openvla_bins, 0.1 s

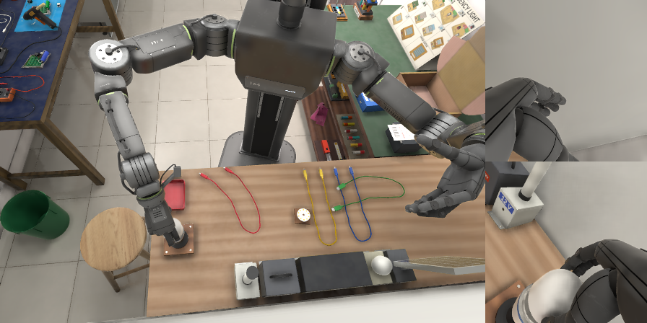R -195 180 734, -5 48 88, 38 82 -42, 51, tips 13 8 104, 20 71 106, 5 72 105, -8 35 47, -18 36 43. L 260 17 389, -99 -13 -11, 12 -98 16, 81, tips 13 10 103, 18 -89 104, 3 -89 105, -11 -90 102, -24 -88 86. Base. Camera 898, 6 -48 -88

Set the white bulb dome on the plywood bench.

142 124 125 128 129 130 112 128 128 128 128 128 128 128 128 128 128 128 128 128 128 128 128 128 128 128 128 128 255 128 128 128 128 128 128 128 128 128 128 128 128 128 128 128 128 128 128
